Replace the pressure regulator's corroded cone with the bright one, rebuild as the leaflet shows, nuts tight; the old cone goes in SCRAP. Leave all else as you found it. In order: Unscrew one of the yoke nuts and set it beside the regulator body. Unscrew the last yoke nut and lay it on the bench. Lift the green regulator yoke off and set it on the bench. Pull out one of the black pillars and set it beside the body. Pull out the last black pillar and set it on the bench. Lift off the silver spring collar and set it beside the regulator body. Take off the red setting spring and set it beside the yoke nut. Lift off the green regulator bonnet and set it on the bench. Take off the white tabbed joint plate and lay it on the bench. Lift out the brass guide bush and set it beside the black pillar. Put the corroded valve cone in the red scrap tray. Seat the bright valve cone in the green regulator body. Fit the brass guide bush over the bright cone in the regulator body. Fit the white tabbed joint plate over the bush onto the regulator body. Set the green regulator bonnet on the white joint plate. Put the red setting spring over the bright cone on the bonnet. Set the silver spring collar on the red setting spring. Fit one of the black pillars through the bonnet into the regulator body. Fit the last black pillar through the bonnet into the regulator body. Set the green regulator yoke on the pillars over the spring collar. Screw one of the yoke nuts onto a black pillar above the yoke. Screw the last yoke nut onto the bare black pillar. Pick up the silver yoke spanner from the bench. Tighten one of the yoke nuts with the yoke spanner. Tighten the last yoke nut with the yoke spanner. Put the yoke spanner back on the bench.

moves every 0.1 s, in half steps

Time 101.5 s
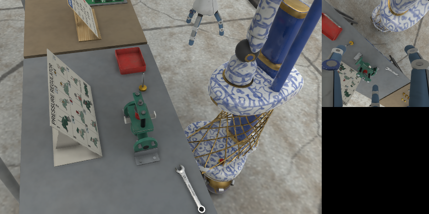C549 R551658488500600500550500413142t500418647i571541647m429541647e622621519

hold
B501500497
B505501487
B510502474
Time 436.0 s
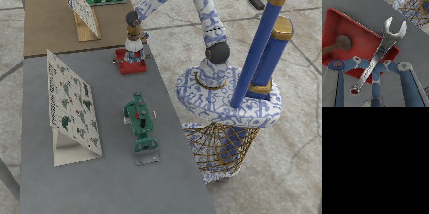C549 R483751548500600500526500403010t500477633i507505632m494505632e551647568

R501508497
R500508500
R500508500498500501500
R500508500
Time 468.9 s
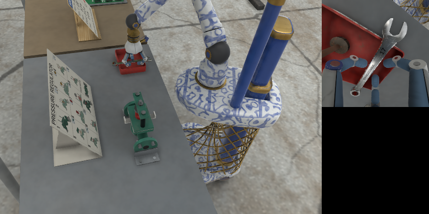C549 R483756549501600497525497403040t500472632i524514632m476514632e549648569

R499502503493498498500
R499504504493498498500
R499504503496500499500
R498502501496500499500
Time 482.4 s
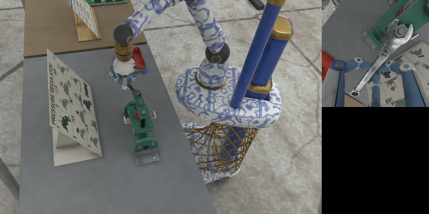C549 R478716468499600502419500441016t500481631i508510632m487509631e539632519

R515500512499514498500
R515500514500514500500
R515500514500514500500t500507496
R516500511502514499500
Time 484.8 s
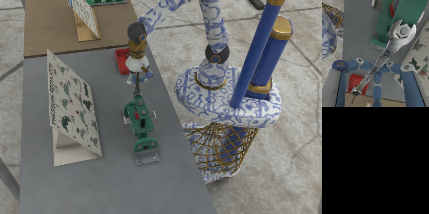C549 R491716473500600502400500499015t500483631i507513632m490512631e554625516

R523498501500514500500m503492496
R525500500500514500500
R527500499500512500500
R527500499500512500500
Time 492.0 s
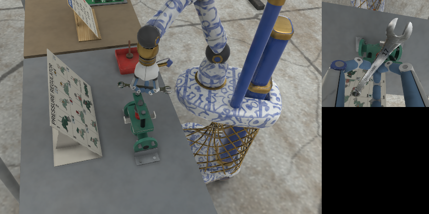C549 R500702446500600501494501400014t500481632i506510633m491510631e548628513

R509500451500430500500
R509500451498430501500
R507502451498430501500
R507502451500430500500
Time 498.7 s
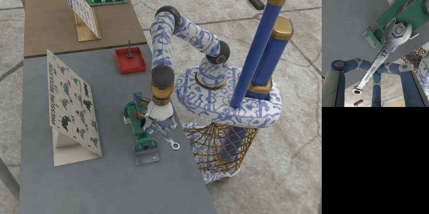C549 R513717412502600496580501560014t500481631i505510633m490510632e519653496

R499498503
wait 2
R499496503499500498500
R499494503497500497500
R499494503494500496500
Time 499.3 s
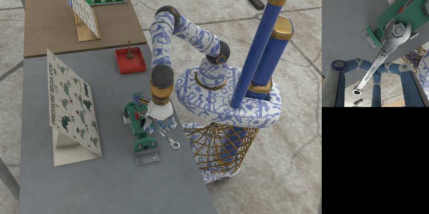C549 R513716412503600495580501560014t500481631i505510633m490510632e519653496

R499494503494500496500
hold
hold
hold
R496498499500504500500t500509495i498493497m503495497
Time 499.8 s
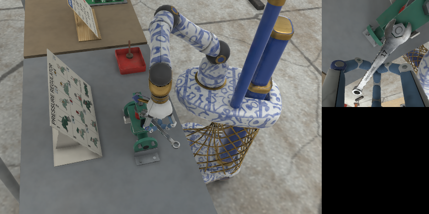C549 R513715412504600493580501560014t500481631i505510633m490510632e518653498

R492498496500508500500
R492500494500512500500
R490500495499514498500
R490498495498514501500t500509494m504494496
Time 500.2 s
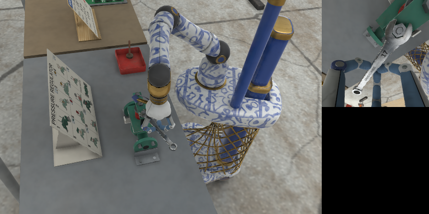C549 R512715411504600493584500554013t500482631i505510633m490510632e518653497

R487498494498514501500
R487498494500516500500
R487500494500516500500
R487498494500516500500
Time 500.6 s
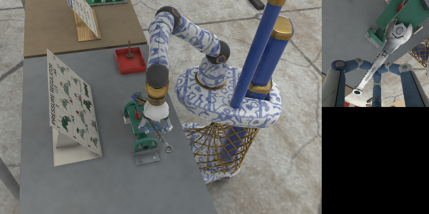C549 R510716409503600492589501545013t500482631i505510633m491511632e519653495

R486498496500514500500
R485500494500514500500
R485498494500516500500
R486498496500516500500t500506498i495489493m504492495
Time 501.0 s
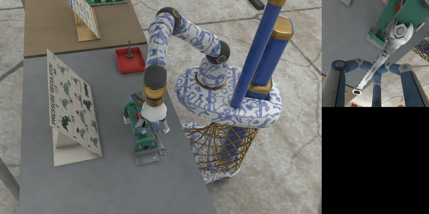C549 R508715408503600492594500535013t500482631i505511633m491511632e519653494

R486500496498514501500
R484500497498514501500
R484498497500514500500
R484498497500514500500
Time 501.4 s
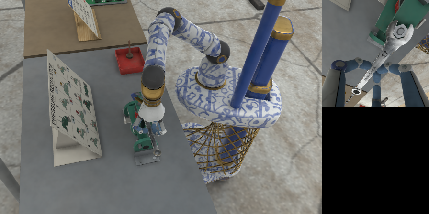C549 R506715407501600491597501526013t500481632i504510632m491510631e520653493

R484498497500514500500
R484500497500516500500
R482500497500516500500
R482500497500514500500t500507496i497490495
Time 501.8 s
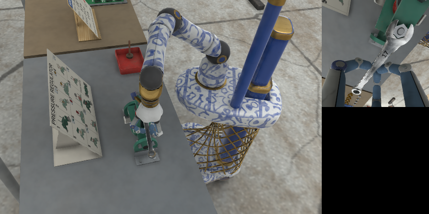C549 R503715407500600491599501515013t500482632i504510632m491510631e520653492

R482500497500514500500
R483500499500514500500
R481500500500514500500
R481500500500516500500
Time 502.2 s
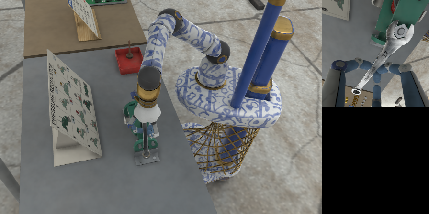C549 R501715406499600491600501506013t500482632i504510632m491510631e521653491

R479500501500516500500
R479500501500514500500e493510498
R479500501500514500500e493510498
R479500501499514498500e497504497
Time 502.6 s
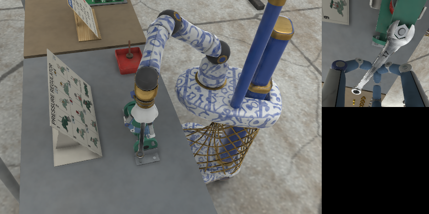C549 R499716406498600491600501495013t500482632i504511632m491511631e520654490

R480500503500514500500e499502498
R480500503500516500500e499502498
R478500503500516500500
R478500503500514500500
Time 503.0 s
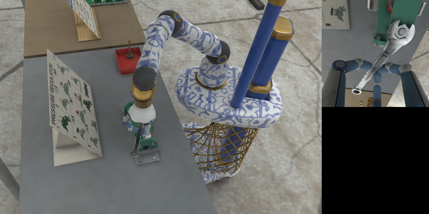C549 R496716406498600492599501485013t500483631i504511632m491511631e520654490

R478500505500514500500
R477500506500516500500
R475500506500516500500
R477500506500514500500
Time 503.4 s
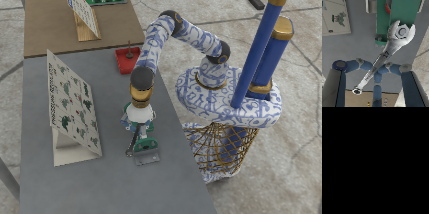C549 R494716406497600492597501475014t500483631i505512632m491512631e520654489

R477500508500514500500
R475500508500516500500
R475500508500516500500
R476500510500514500500
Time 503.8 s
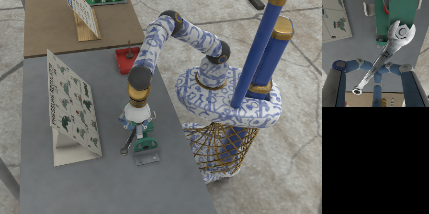C549 R492716407496600492594501465014t500483631i505512632m491512631e521653489

R476500510500514500500
R474502511500516500500
R474502511500516500500
R475500513500514500500t500505496i497487494m503491496
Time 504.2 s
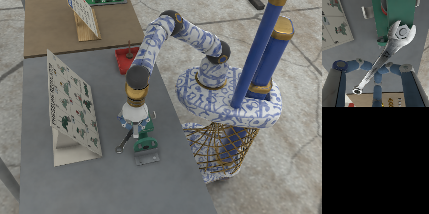C549 R490716408495600492590501456014t500484631i505513632m491512631e521653489

R475500513500514500500t500504498i495487493m504490495
R473500515500516500500
R475502515500516500500
R476502516500516500500
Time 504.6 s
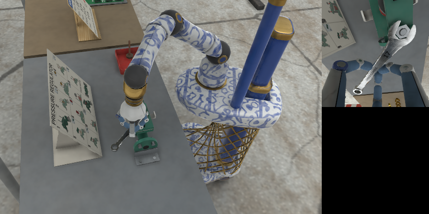C549 R488716409494600493585501447014t500484631i505513632m491513631e521653489

R474500517500516500500
R474500517500516500500m504490495
R475500519500516500500
R475500519500516500500
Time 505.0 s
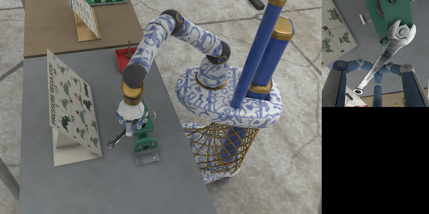C549 R486716410493600494579501439015t500484631i505513632m491513631e521652490

R475500521502516499500
R475500521502516499500
R475502521500514500500
R476502523500514500500
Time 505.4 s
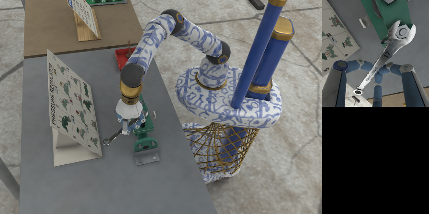C549 R484716411493600495573502431015t500485631i505514632m491514631e521652490

R477500525500516500500
R477500525499516498500
R475502525499516498500
R475502527500516500500
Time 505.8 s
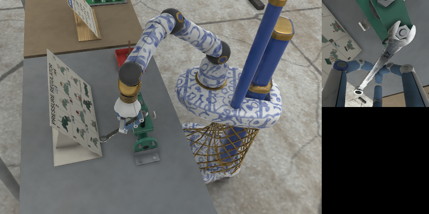C549 R483716413493600495565501424016t500485630i505515633m491515631e522652490

R476500529500516500500
R475500532500516500500
R499498503500496500500
hold
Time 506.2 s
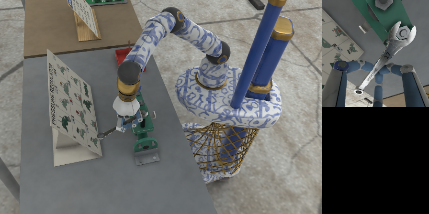C549 R482715414492600496561501421015t500485630i504514633m491514631e522651491

Ri496487493
Rt500502499i498490496m502493498
Rt500501500i501491498m500494499
hold
R496502506
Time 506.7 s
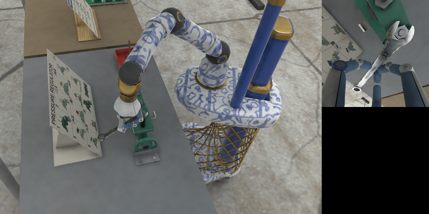C549 R483715413492600495563501422013t500483632i504511632m491511632e522651490

R497502503500498500500
R499502503
R500502500
R502502499i500492497
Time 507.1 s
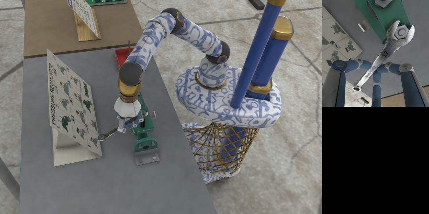C549 R483715413492600495564501423013t500482632i505510632m491510632e522651490

R502502499500498500500
R502502499
hold
hold
hold
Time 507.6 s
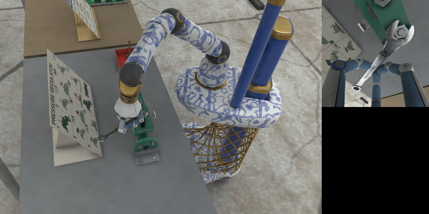C549 R483716413492600495564501423012t500481632i505509631m490509632e522651490

R502502499509498508500
R503500497518496515500
R503500497523496520500i501494500
R503498497524496522500
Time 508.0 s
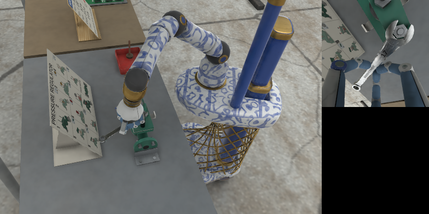C549 R483716412484598506565515426012t500480633i505508631m490508632e525651484

R503498497525496523500
R503498497527496523500t500505497i500494498m501497498
R503498497526496521500
R503498497524496522500t500506496i498494497m502497497
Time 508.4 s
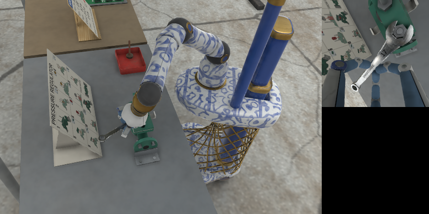C549 R484715412468592523563539433011t500480634i504507630m490507631e530653475

R501498496515498514500
R497498492
R494498494501500502500t500507495m503498498
R494498494
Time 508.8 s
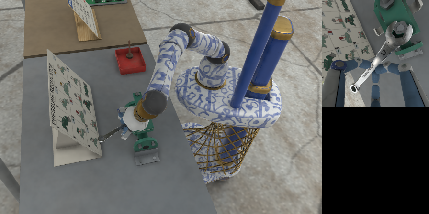C549 R483715411462588530561548436010t500480634i504506629m490506630e532654470

R495498491
R495500491
R494500494
R494498494
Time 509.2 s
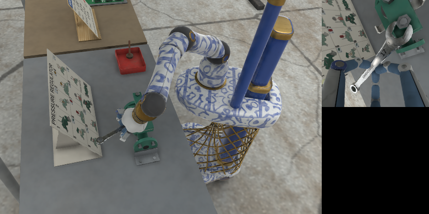C549 R482715409462588530561548436010t500480634i504506629m490506630e532656468

R495498491
R495500491
R494500494
R494498494
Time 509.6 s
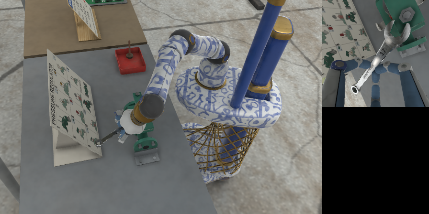C549 R481715408462588530561548436010t500480634i504506630m491506630e532658466

hold
hold
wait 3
R502500499
hold
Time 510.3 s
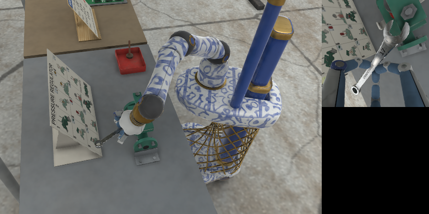C549 R480715407462588529561548436010t500480634i504506630m491506630e532659466

hold
hold
R500496500497500497500
R500494500494500494500
R500492500492500490500
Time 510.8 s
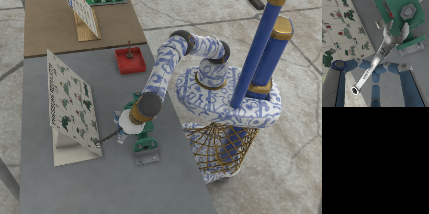C549 R480714407464590527562544435010t500480634i504506630m491506630e531659466

R498490501492498488500
R498490501489498487500
R498488501489500487500
R498488501489500487500
